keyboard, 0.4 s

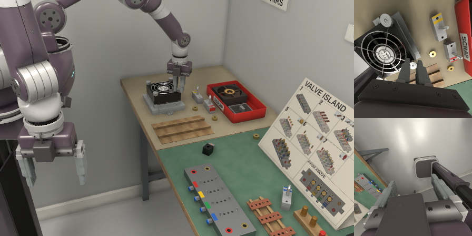R -237 500 532, 0 100 0, -100 0 -7, 94. L 24 701 1303, 0 100 0, 95 0 -30, 19. Base. Camera 799, 1 55 84, 100 -2 0

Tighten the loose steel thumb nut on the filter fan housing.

L> a1 e2 z11
